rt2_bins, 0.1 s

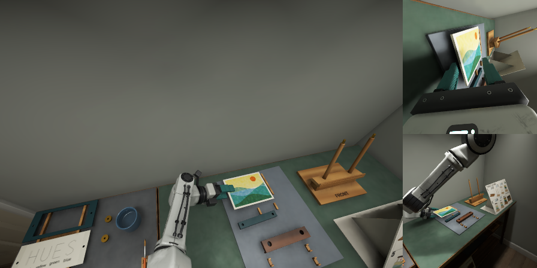R 789 81 53, 25 -88 -41, 11 -39 91, 57. Base. Camera 522 196 720, 68 0 -73, 1 -100 0

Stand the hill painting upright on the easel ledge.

0 129 126 127 125 128 128 102 128 128 128
